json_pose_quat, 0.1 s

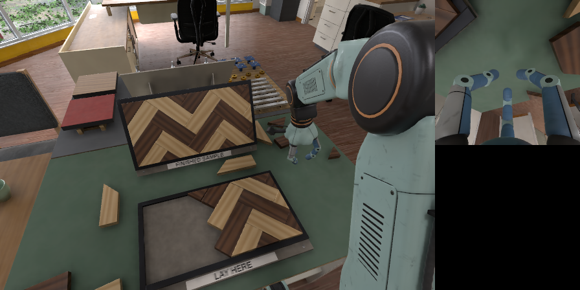R 419 -207 68, -10 -21 -97, 51 -85 13, 37, tips 0 -26 146, 23 13 146, -23 13 147. Base. Camera 56 188 601, 66 -19 -72, -27 -96 0
{"arm": {"position": [0.419, -0.207, 0.068], "rotation": [0.087, 0.959, 0.260, -0.077], "gripper": 0.037, "thumb": [0.000, -0.026, 0.146], "index": [0.023, 0.013, 0.146], "middle": [-0.023, 0.013, 0.147]}, "base": [0.000, 0.000, 0.000]}

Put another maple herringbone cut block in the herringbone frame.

{"arm": {"thumb": [0.000, -0.025, 0.147]}, "base": [0.002, -0.022, 0.000]}
